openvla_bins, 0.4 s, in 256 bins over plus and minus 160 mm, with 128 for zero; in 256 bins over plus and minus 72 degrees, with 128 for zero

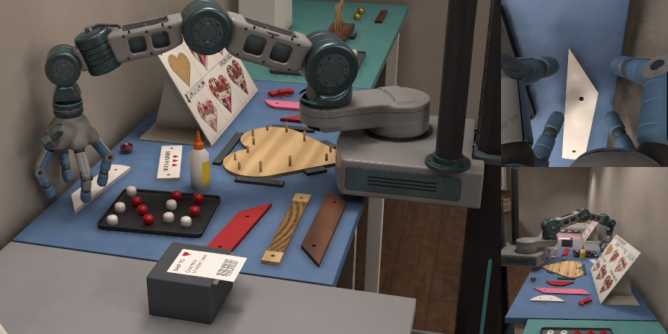R -365 37 1729, 1 91 41, -50 -35 79, 90, tips 0 -54 158, 55 0 158, 0 55 158, -55 0 158. Base. Camera 783, -1 -91 -41

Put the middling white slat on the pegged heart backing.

146 90 157 129 137 132 143 128 128 128 128 128 128 128 128 128 128 128 128 128 128 128
